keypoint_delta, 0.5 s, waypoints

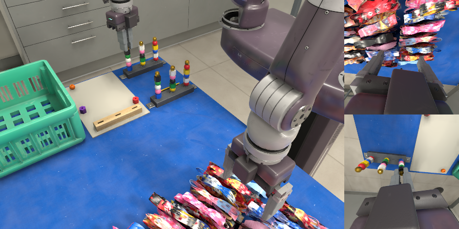R -153 447 821, 0 100 0, -62 -1 -78, 13. L 147 459 280, 0 100 0, -56 0 83, 94. Base. Camera 566, 0 68 73, 100 0 0

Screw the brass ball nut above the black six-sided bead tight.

R500500499509500475493500528 L500500501500500499500499499 B500500500
